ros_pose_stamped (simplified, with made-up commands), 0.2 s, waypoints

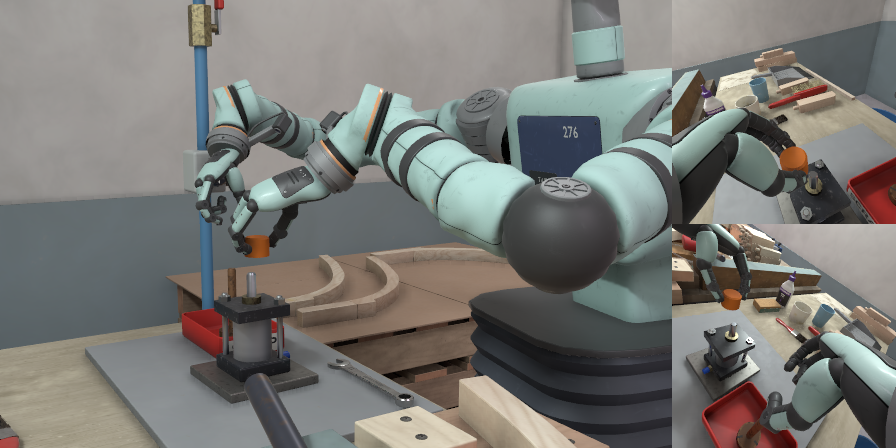R 530 -163 188, -21 28 -94, 81 59 0, 18, tips 14 18 91, 14 61 92, 6 36 62. L 526 2 192, 15 -54 -82, -96 -27 0, 24, tips 13 -19 104, 20 -56 105, 5 -55 105. Base. Camera 705 865 346, -30 -94 -15, -95 31 0
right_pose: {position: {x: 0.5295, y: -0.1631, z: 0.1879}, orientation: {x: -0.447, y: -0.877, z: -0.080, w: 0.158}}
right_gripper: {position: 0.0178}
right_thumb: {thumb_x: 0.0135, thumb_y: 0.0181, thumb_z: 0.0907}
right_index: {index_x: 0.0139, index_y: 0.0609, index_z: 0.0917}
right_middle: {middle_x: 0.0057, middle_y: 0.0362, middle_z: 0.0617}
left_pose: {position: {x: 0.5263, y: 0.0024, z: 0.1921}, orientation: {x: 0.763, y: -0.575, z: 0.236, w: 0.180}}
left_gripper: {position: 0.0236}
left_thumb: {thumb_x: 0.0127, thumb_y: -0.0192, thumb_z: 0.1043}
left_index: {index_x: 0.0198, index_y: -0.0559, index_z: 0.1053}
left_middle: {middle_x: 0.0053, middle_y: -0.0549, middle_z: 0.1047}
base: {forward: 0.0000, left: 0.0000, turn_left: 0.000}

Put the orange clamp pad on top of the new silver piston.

right_pose: {position: {x: 0.5291, y: -0.1636, z: 0.1881}, orientation: {x: -0.447, y: -0.877, z: -0.080, w: 0.158}}
right_thumb: {thumb_x: 0.0133, thumb_y: 0.0180, thumb_z: 0.0907}
right_index: {index_x: 0.0142, index_y: 0.0610, index_z: 0.0917}
right_middle: {middle_x: 0.0056, middle_y: 0.0362, middle_z: 0.0613}
left_pose: {position: {x: 0.5313, y: -0.0169, z: 0.1801}, orientation: {x: 0.762, y: -0.574, z: 0.239, w: 0.180}}
left_gripper: {position: 0.0087}
left_thumb: {thumb_x: 0.0137, thumb_y: -0.0296, thumb_z: 0.1022}
left_index: {index_x: 0.0191, index_y: -0.0502, index_z: 0.1044}
left_middle: {middle_x: 0.0052, middle_y: -0.0514, middle_z: 0.1041}
base: {forward: 0.0001, left: 0.0000, turn_left: 0.000}
